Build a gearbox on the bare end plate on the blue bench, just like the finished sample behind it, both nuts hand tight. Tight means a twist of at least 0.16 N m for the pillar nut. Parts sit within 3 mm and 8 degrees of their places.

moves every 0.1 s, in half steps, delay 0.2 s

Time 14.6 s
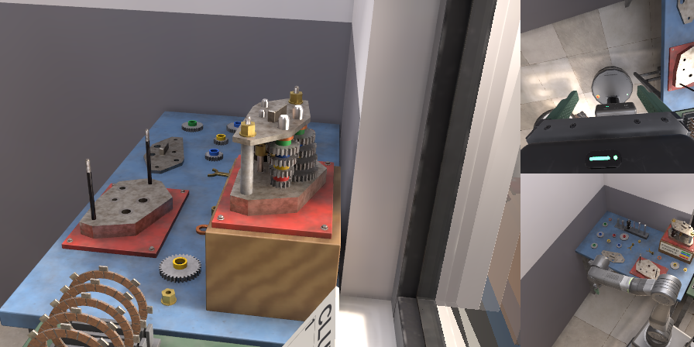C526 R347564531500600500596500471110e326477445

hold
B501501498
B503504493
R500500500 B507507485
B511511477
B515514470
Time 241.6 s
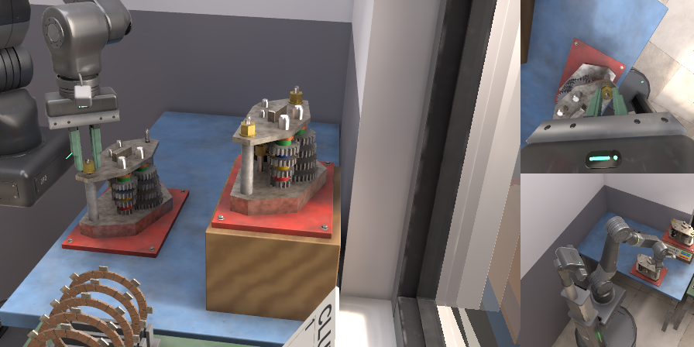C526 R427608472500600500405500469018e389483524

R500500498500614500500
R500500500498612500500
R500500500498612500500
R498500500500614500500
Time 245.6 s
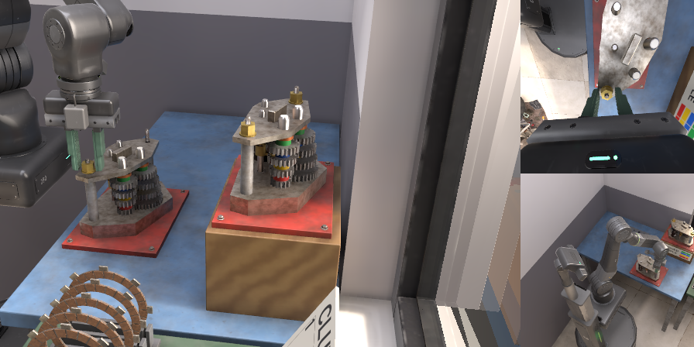C526 R427609472499600500600501500028e389483523

hold
hold
R500498502500500500490
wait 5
R500496504
hold
hold
R500496504500550500500
R500498504500598500500
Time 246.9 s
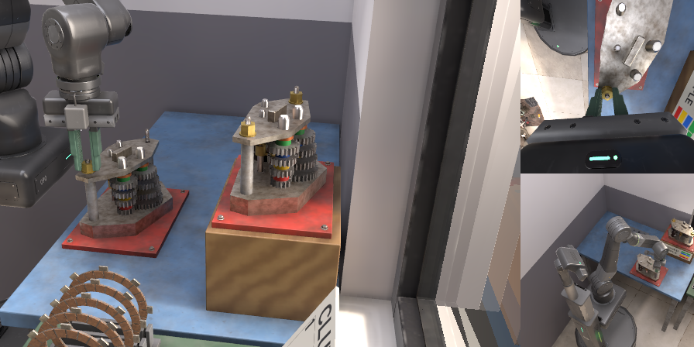C526 R427609472500600500600500502018e389483524

R500498504500616500500
R500498504500618500500
R500498502500620500500
R500498502500620500500
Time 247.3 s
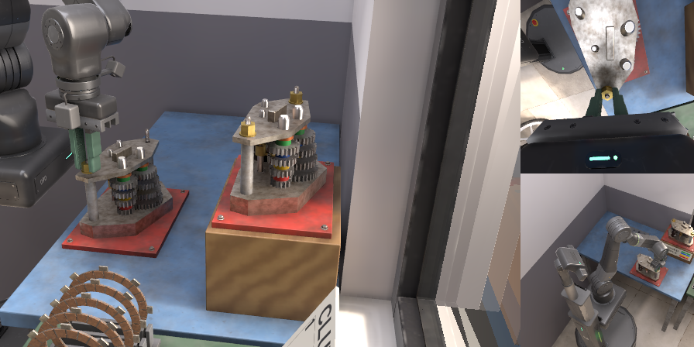C526 R427609472500600500586500449018e389483524

R502498502500620500500
R502498502500618500500
R502498502500618500500
R502498502500618500500
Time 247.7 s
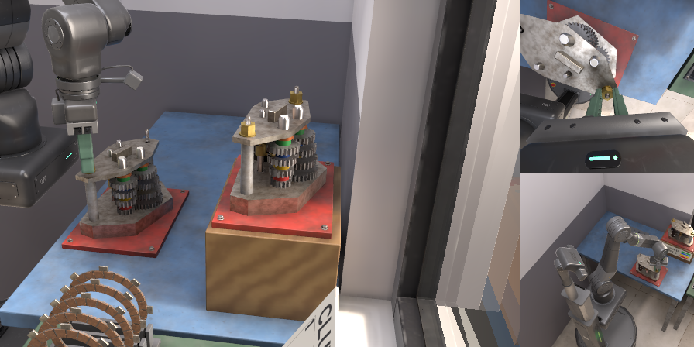C526 R426609472500600500515500401018e389483524

R502498502500618498500
R502498502500618498500
R502498500500618500500
R500498500500618500500
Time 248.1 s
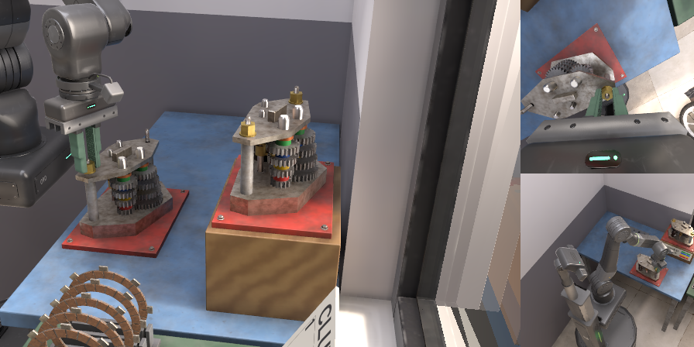C526 R426609472500600500434500425018e389483524

R500498500500618500500
R500498500500618500500
R500498500498618500500
R500498500498618500500
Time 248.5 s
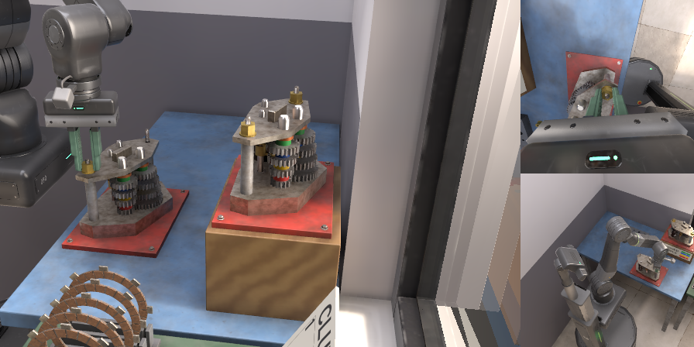C526 R427609472500600500400500503018e389483524

R500498500500618500500
R500498500500618500500
R498498500498618500500
R498498502498618500500
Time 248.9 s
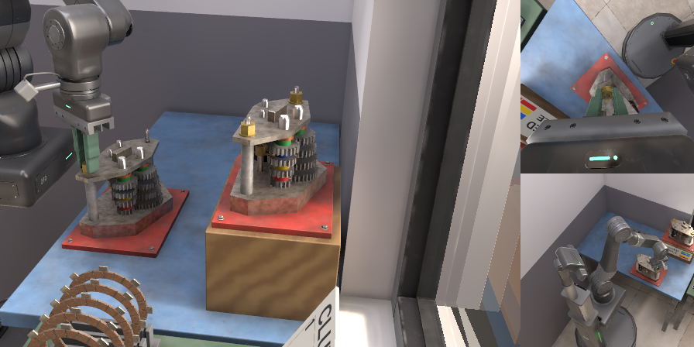C526 R427609472500600500438500578018e389483523

R498498502500618500500
R498498502500610500510
R498498502500570500500
R498498502500526500500
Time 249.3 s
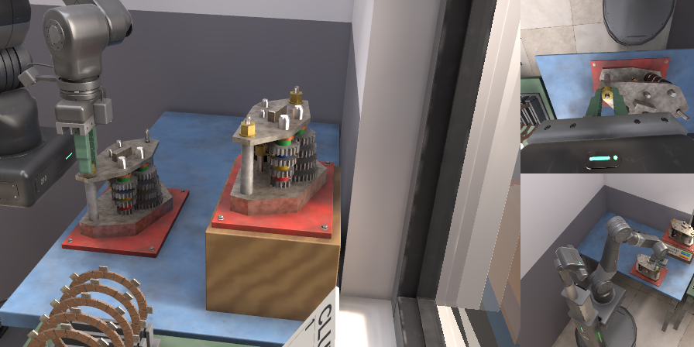C526 R427609472500600500520500598018e389483523

hold
hold
hold
R500498502500492500500
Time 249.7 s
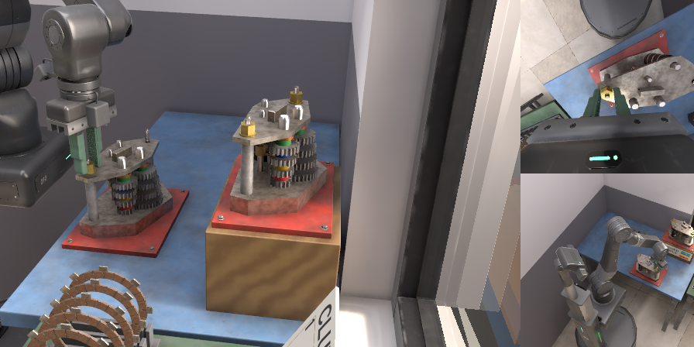C526 R427609472500600500550500587028e389483523

R500498502500452500500
R500498502498408500500
R500500502498386500500
R500500502500382500500
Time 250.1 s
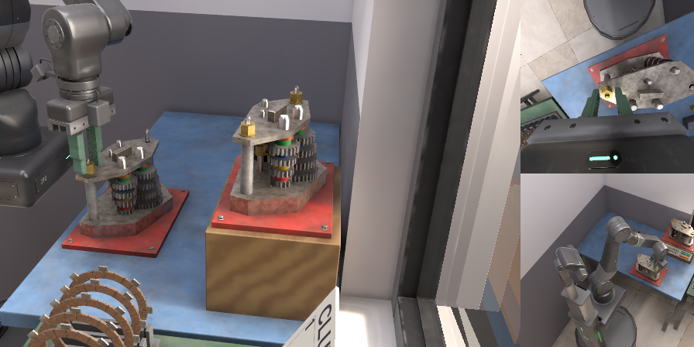C526 R427609472500600500537500593028e389483524

R500500500500382500500
R498498500500384500500
R498498502500384500500
R500498502500382500500
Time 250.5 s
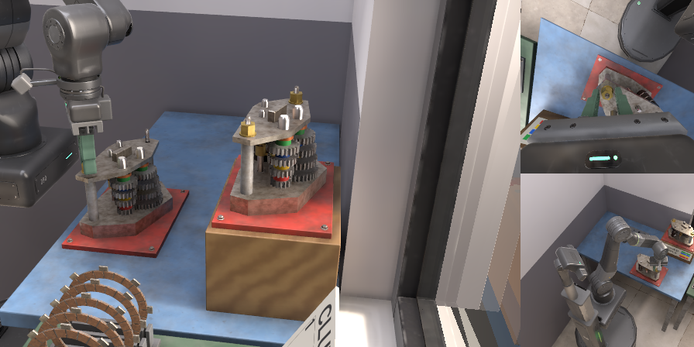C526 R427609472500600500454501589028e389483524

R500500502500382500500
R500500502500382500500
R498500502500382500500
R498498502500382500500
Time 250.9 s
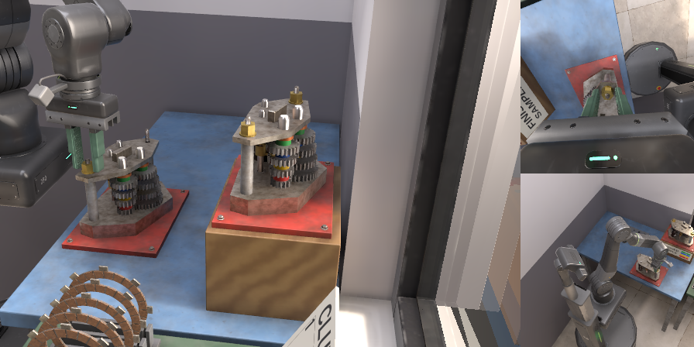C526 R427609472500600500402501522028e389483524

R500498502500382500500
R500498502500382500500
R500500502498382500500
R498500500498382500500
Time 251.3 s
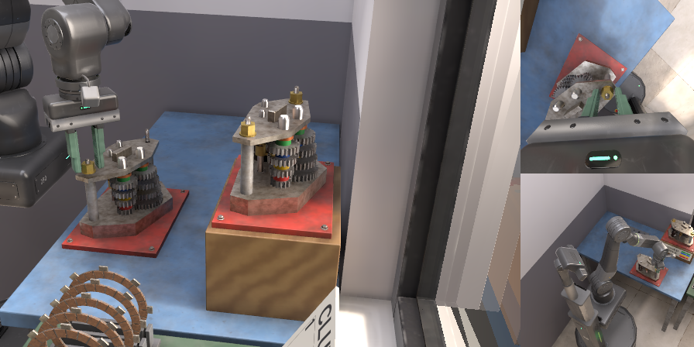C526 R427609472501600500421501439028e389483524

R498498502500382500500
R500498502500384500500
R500498502500384500500
R500500502500382500500
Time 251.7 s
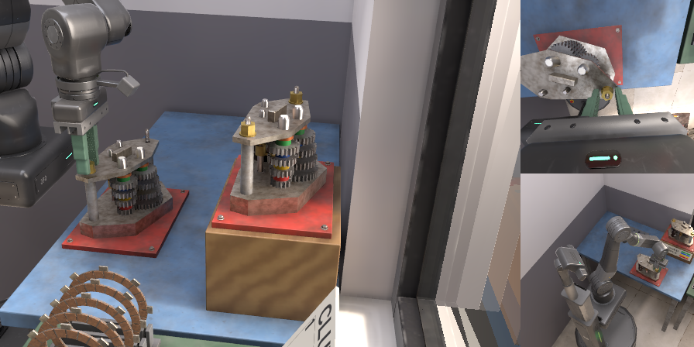C526 R427609472501600500496500400028e389483524

R498500500498382500500
R498500500498382500500
R500498502500382500500
R500498502500390500485
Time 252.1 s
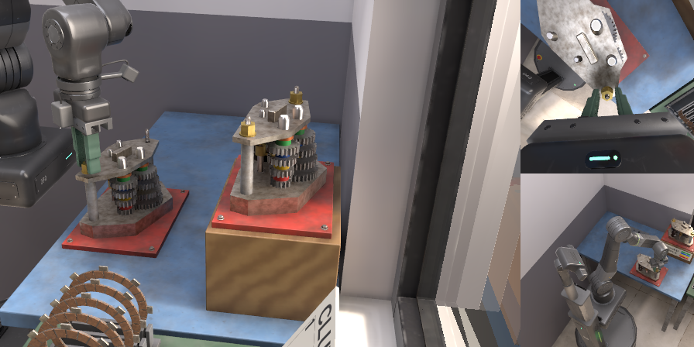C526 R427609472500600500574500432028e389483523

R500498502500430500500
hold
hold
hold
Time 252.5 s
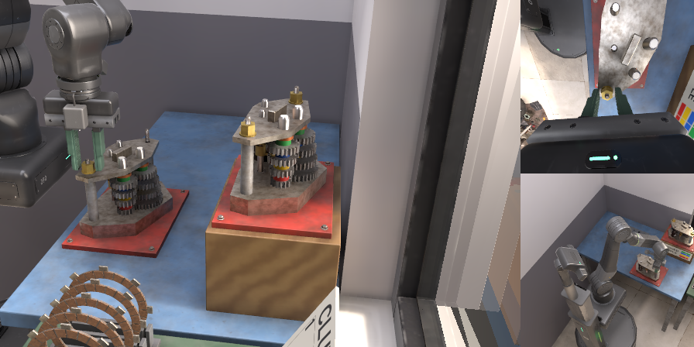C526 R427609472500600500600500499028e389483524

R500500502
R500500502500508500500
R500500502500548500500
R500500502500592500490
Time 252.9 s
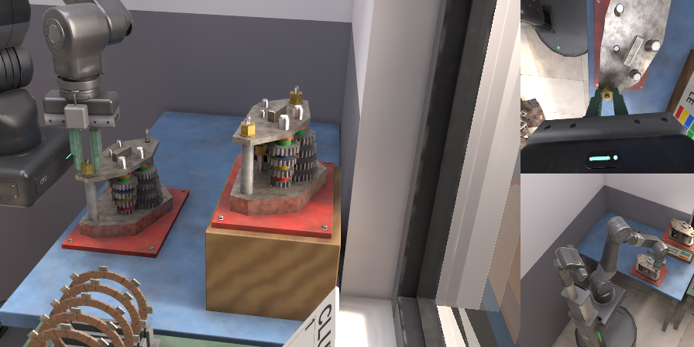C526 R427609472500600500600500500019e389483524

R500500502500614500500
R500500502500618500500
R500500502500618500500
R500500502500618500500
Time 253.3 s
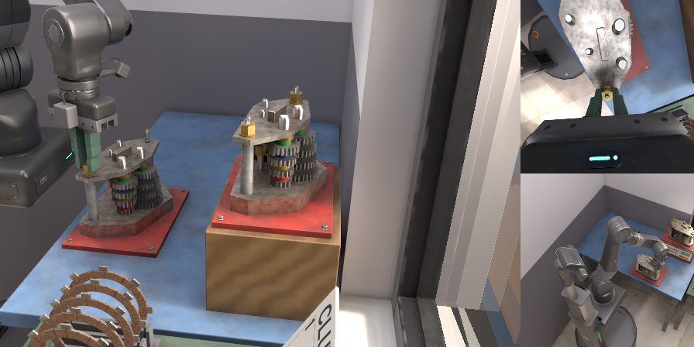C526 R427609472500600500578500438019e389483523

R500500502500618500500
R500500502500616500500
R500500502500616500500
R500500502500618500500
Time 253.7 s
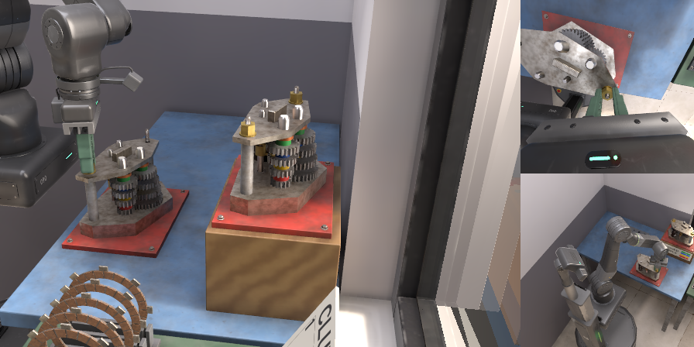C526 R427609472500600500503500400018e389483524

R500500502500618500500
R500500502500618500500
R500500502500618500500
R500500502500618500500
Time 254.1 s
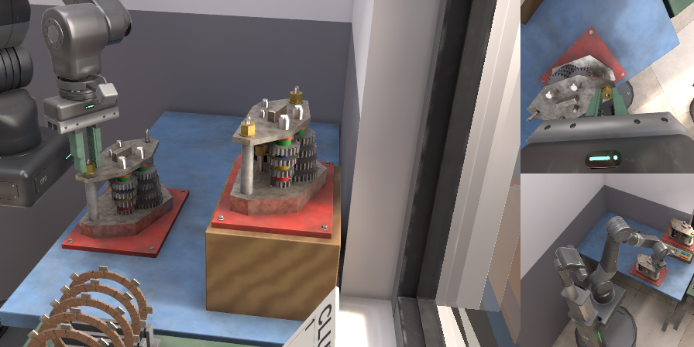C526 R427609472500600500426500433018e389483524

R500500502500618500500
R500500502500618500500
R500500502500618500500
R500500502500618500500
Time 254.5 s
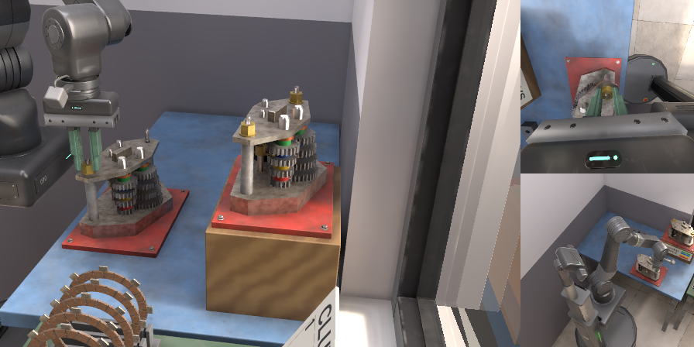C526 R427609472500600500401500514018e389483524

R500500502500618500500
R500500502500618500500
R500500502500618500500
R500500502500618500500
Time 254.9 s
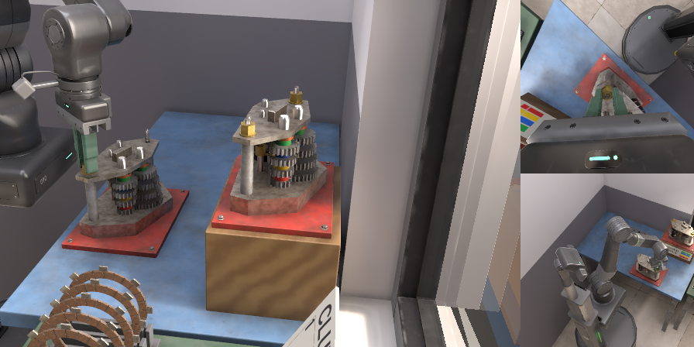C526 R427609472500600500448500585018e389483524

R500500502500618500500
R500500502500610500510
R500500502500568500500
R500500502500526500500
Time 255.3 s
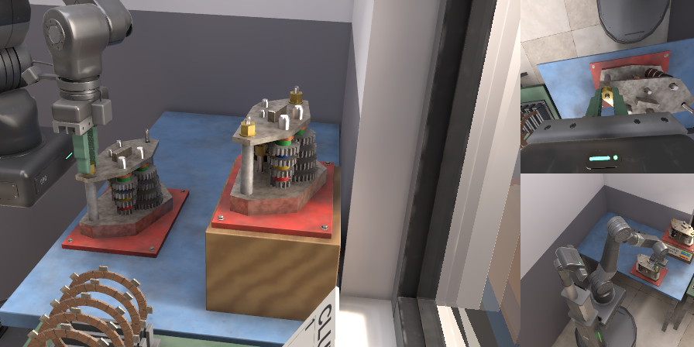C526 R427609472499600500531500595018e389483523

hold
hold
hold
hold
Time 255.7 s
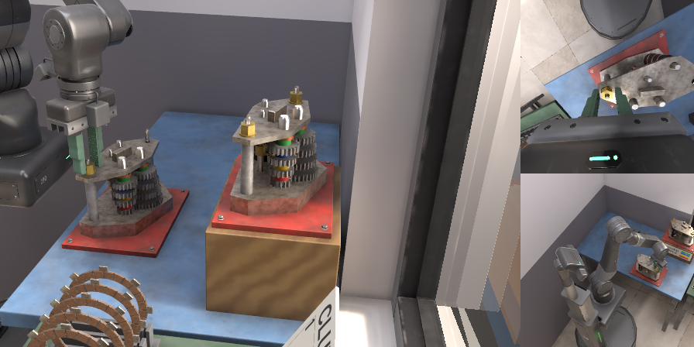C526 R427609472499600500550500587028e390483523

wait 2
R500500502500450500500
R500500502500402500500
R500498502500384498500
R498498500500384498500
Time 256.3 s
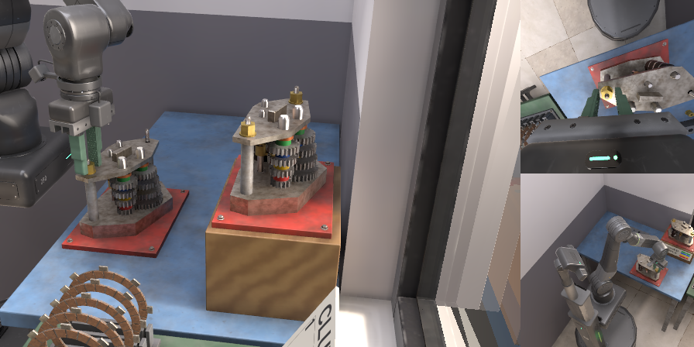C526 R427609472499600500527500596028e390483523

R498500500500382500500
R500500502500382500500
R500498502500382500500
R498498502500382500500
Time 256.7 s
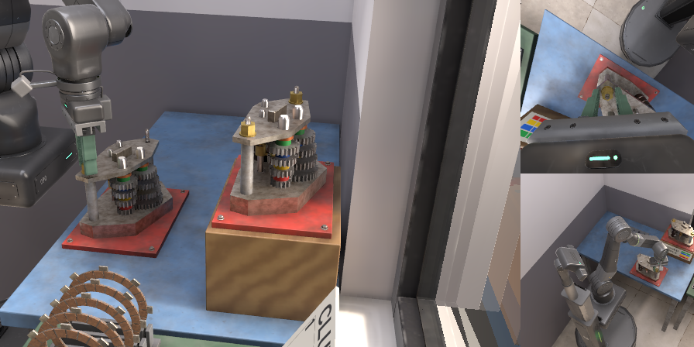C526 R427609472500600500444500583028e389483523

R498500502500382500500
R500500502500382500500
R500498502500382500500
R500498502500384500500
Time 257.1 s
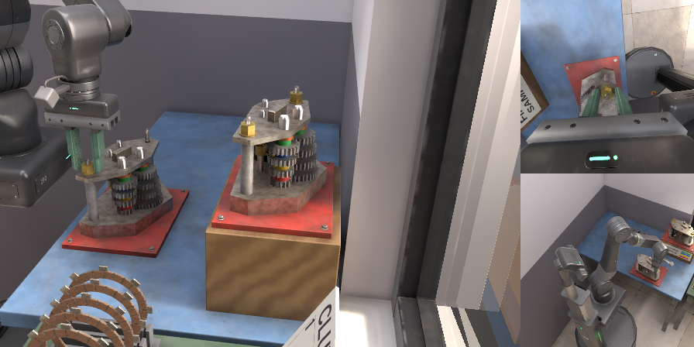C526 R427609472500600500401500511028e389483523

R500498502500384500500
R500500500500382500500
R498500500500382500500
R498500502500382500500
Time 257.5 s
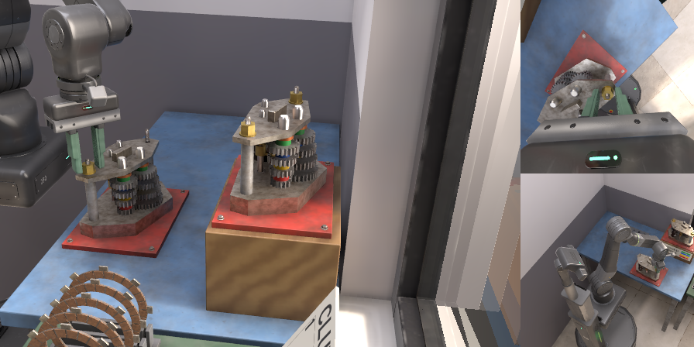C526 R427609472500600500428500431028e389483524

R500498502500382500500
R500498502500382500500
R500500502500382500500
R498500502500382500500
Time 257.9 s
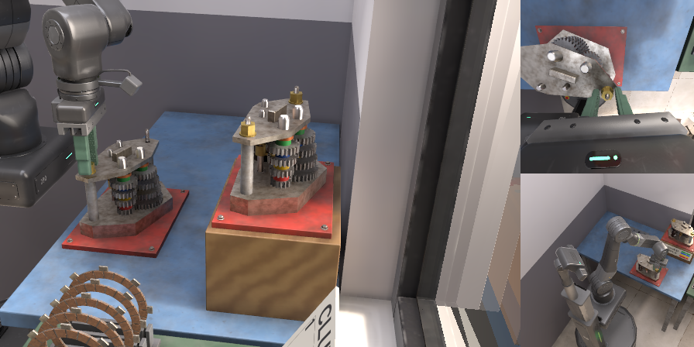C526 R427609472500600500507500400028e389483523

R498498502500382500500
R498498502500382500500
R500500502500382498500
R500500502500392498485
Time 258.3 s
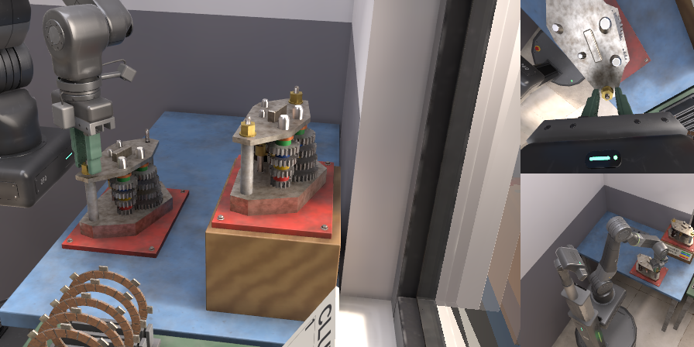C526 R427609472500600501581501441028e390483523

R500498500498432500500
R500498500498474500500
hold
R498500502
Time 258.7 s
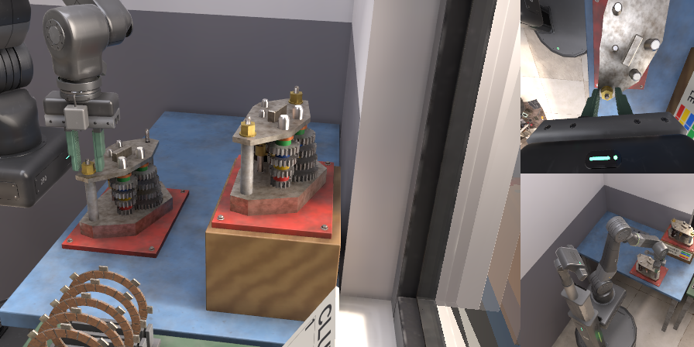C526 R427609472500600500600500500028e390483523

R500500502500500500492
R500500502500508500491
R500500502500548500500
R500500502500592500500
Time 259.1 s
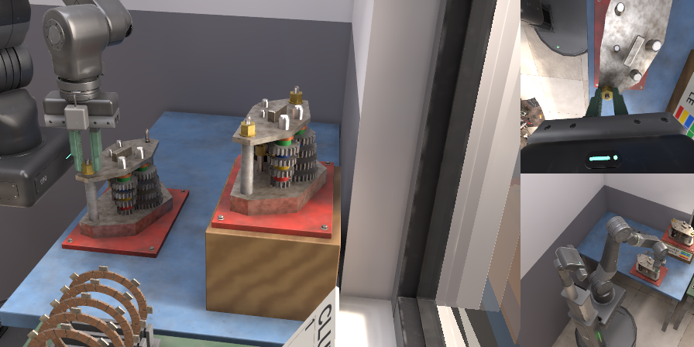C526 R427609472500600500600500500019e389483523

R500500502500614500500
R500500502500618500500
R500500502500618500500
R500500502500618500500
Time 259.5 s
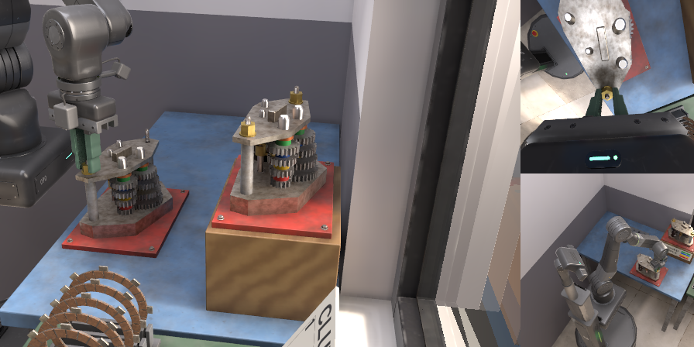C526 R427609472500600500579500438018e389483523

R500500502500618500500
R500500502500618500500
R500500502500618500500
R500500502500618500500
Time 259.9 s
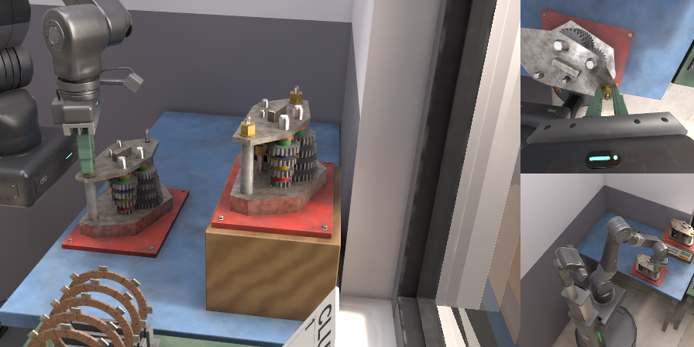C526 R427609472500600500503500400018e389483523

R500500502500618500500
R500500502500618500500
R500500502500618500500
R500500502500618500500
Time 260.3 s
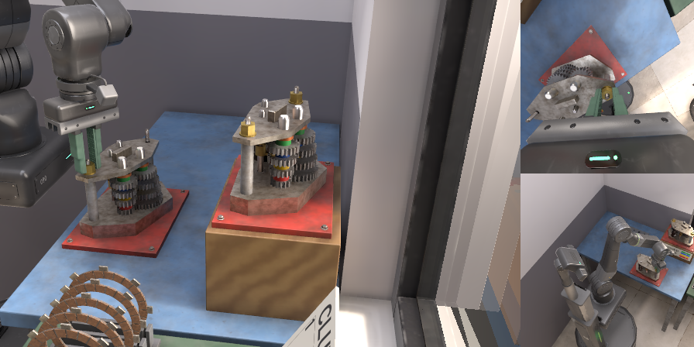C526 R427609472500600500425500434018e389483523

R500500502500618500500
R500500502500618500500
R500500502500618500500
R500500502500618500500
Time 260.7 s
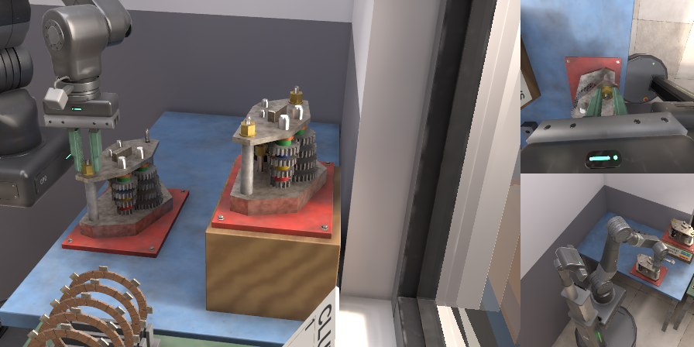C526 R427609472500600500401500515018e389483523

R500500502500616500500
R500500502500616500500
R500500502500618500500
R500500502500618500500
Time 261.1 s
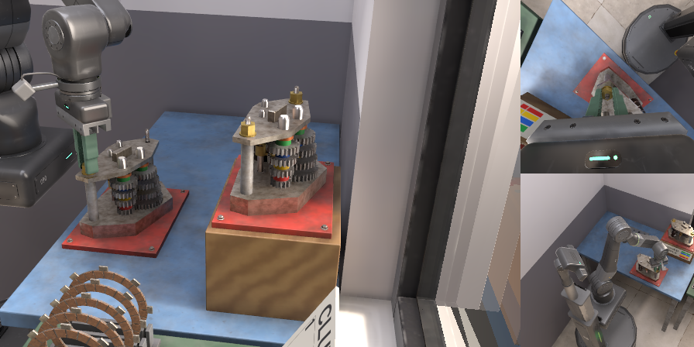C526 R427609472500600500447500585018e389483523

R500500502500618500500
R500500502500610500510
R500500502500570500500
R500500502500526500500
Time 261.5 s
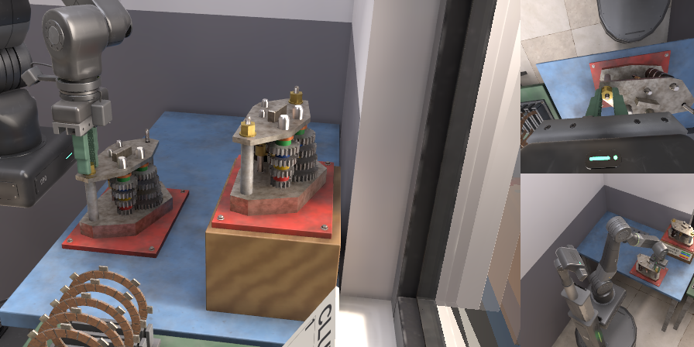C526 R427609472500600500531500595018e389483523

hold
hold
hold
R498498502500492500500
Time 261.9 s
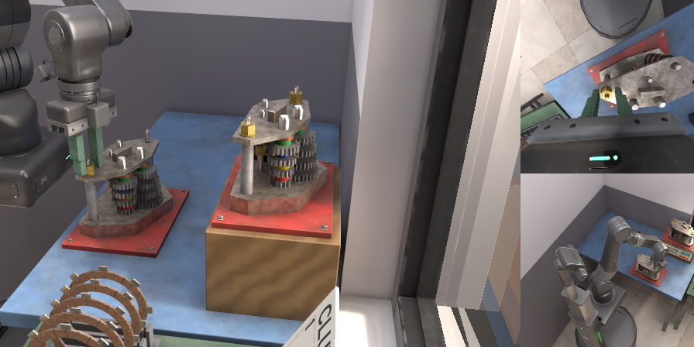C526 R427610472500600500550500587028e390483523

R498498502500452500500
R500498502500408500500
R500500500500386500500
R500500500500382500500
R498500502500382500500
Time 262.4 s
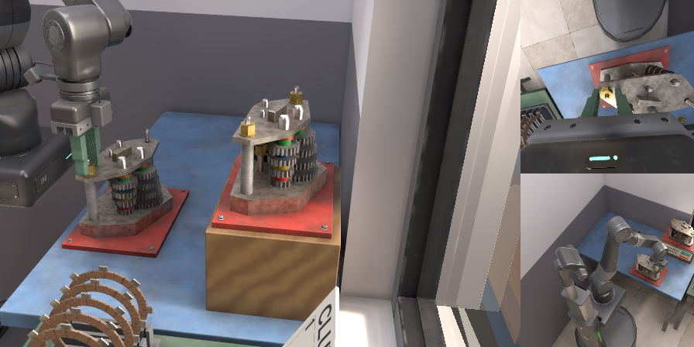C526 R427609472500600500517500598028e389483523

R500498502500382500500
R500498502500382500500
R500498502500382500500
R498500502500384500500
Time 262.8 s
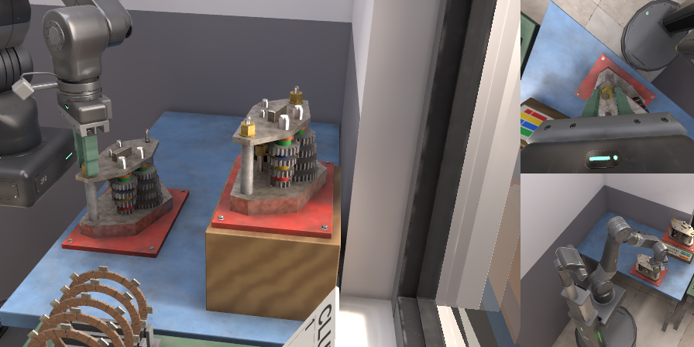C526 R427610472500600500436500576028e390483523

R498500502500384500500
R500500502500382500500
R500498502500382500500
R500498500500382500500
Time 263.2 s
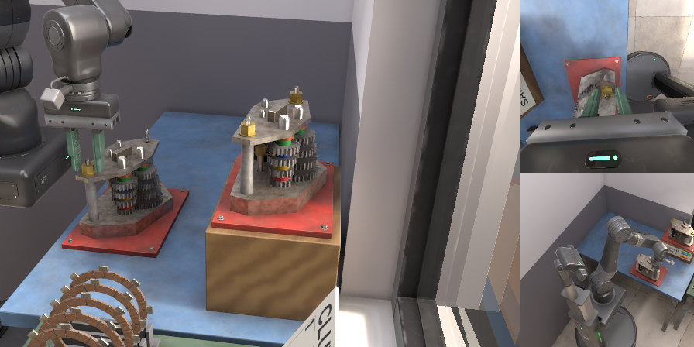C526 R427610472500600500400500500028e390483523

R498498500500382500500
R498500502500382500500
R500500502500382500500
R500500502500382500500
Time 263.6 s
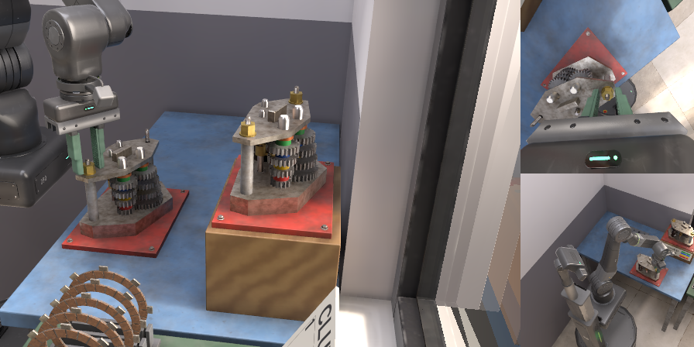C526 R427609472500600500436500423028e390483523

R500498502500382500500
R498498502500382500500
R498498502500382500500
R500500502500384500500
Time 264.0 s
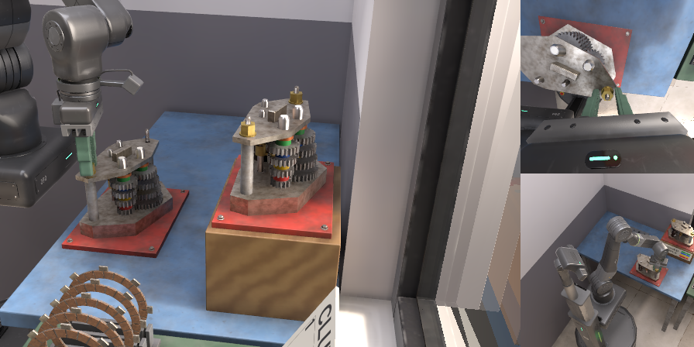C526 R427610472500600500518500402028e390483523

R500500502500384500500
R500498500500382498500
R498498502500390498472
R498498502498430500500
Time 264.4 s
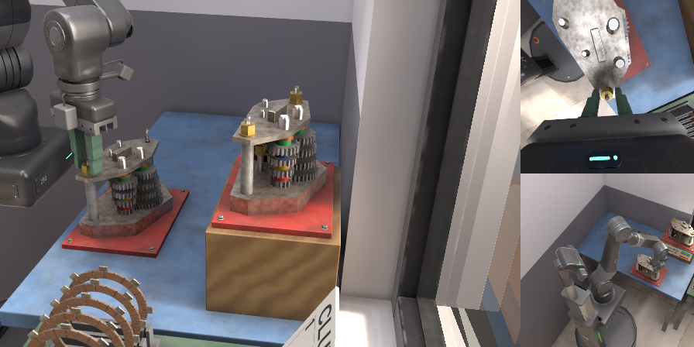C526 R427610472499600501586501450028e390483523

hold
R500500502500496500500
hold
hold
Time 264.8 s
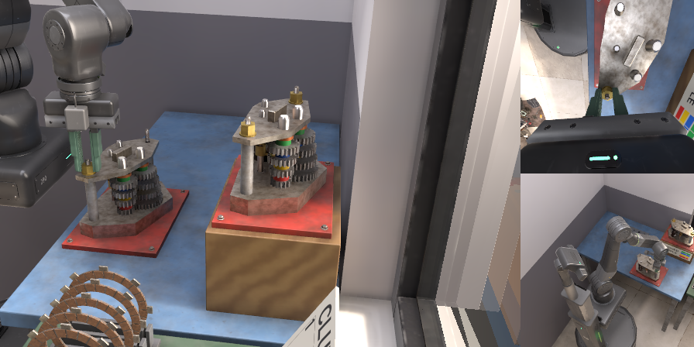C526 R427609472500600500600500500019e390483523

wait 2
R500500502500548500500
R500500502500598500500
R500500502500618500500
R500500502500618500500
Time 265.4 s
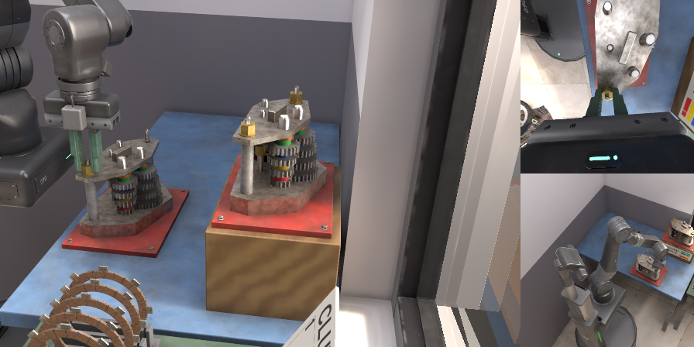C526 R427609472500600500597500477018e390483523

R500500502500616500500
R500500502500616500500
R500500502500618500500
R500500502500618500500
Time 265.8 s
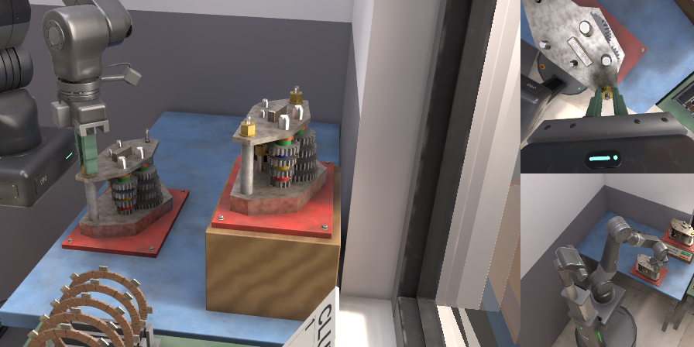C526 R427609472500600500545500411018e390483523

R500500502500618500500
R500500502500618500500
R500500502500618500500
R500500502500618500500
